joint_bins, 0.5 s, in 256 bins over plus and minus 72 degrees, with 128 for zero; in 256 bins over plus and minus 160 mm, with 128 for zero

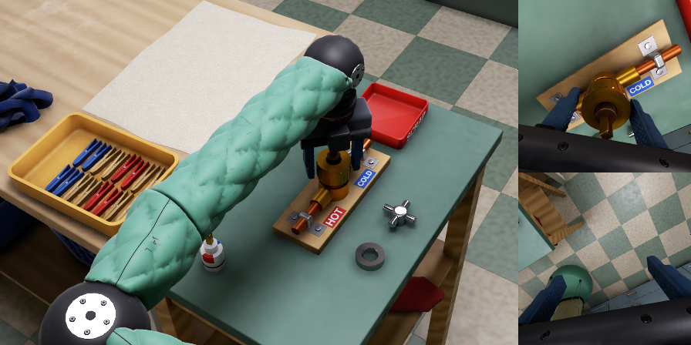R joints -14 123 23 94 122 -94 16, 674 -586 295, 0 0 -100, 0 -100 0, 110. L joints 103 25 -93 101 101 -91 48, 735 -38 79, 0 0 -100, -45 -89 0, 65. Torso joints 478. Base. Camera 125 490 943, 58 -36 -73, -60 -80 -8

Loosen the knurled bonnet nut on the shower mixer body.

128 128 128 128 128 128 128 255 123 128 134 128 124 124 24 150 129 128 128 128
